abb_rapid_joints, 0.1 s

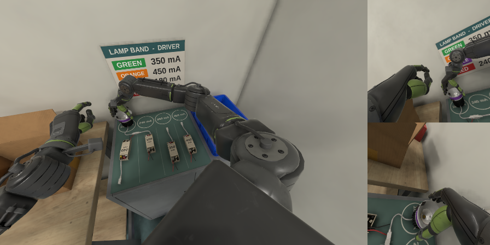R joints 74 33 -72 67 73 -56 1, 656 -181 979, 1 -1 -100, 87 50 0, 96, tips 15 -10 124, 21 102 126, 4 103 126, -13 104 122, -28 102 104. L joints 69 29 -75 121 4 -63 83, 513 -55 1134, 54 -46 -71, -72 19 -67, 0, tips 33 -78 95, 29 -109 121, 5 -40 64, -10 -38 59, -22 -37 54. Torso joints 479. Base. Head -47 47. Camera 80 -59 1447, 47 -50 -73, -73 -69 0
T_ROB_R: MoveAbsJ [74.0,33.3,-71.8,66.7,72.8,-55.8,1.0], vmax, fine, tool0;
T_ROB_R: g_MoveTo 96.0;
T_ROB_R: Set_thumb [14.9,-9.6,123.7];
T_ROB_R: Set_index [20.9,101.8,125.5];
T_ROB_R: Set_middle [3.5,103.1,125.8];
T_ROB_R: Set_ring [-12.6,103.7,121.8];
T_ROB_R: Set_little [-27.7,102.0,103.6];
T_ROB_L: MoveAbsJ [69.2,28.6,-75.2,121.4,4.0,-63.2,83.5], vmax, fine, tool0;
T_ROB_L: g_MoveTo 0.0;
T_ROB_L: Set_thumb [32.5,-78.0,94.7];
T_ROB_L: Set_index [28.8,-109.5,121.2];
T_ROB_L: Set_middle [5.4,-39.9,63.8];
T_ROB_L: Set_ring [-10.2,-37.6,59.0];
T_ROB_L: Set_little [-22.1,-37.4,54.3];
Set_torso [478.7];
Set_base [0.0,0.0,0.0];
Set_head [-46.8,46.8];

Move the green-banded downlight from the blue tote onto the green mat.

T_ROB_R: MoveAbsJ [75.5,33.5,-71.2,67.3,73.2,-57.8,1.5], vmax, fine, tool0;
T_ROB_R: Set_thumb [14.8,-9.4,123.8];
T_ROB_R: Set_index [20.9,102.9,125.5];
T_ROB_R: Set_middle [3.6,103.3,125.7];
T_ROB_R: Set_ring [-12.5,103.9,121.7];
T_ROB_R: Set_little [-27.6,101.9,103.5];
T_ROB_L: Set_thumb [33.0,-78.0,95.4];
T_ROB_L: Set_index [28.9,-109.6,121.1];
T_ROB_L: Set_little [-21.9,-37.4,54.1];
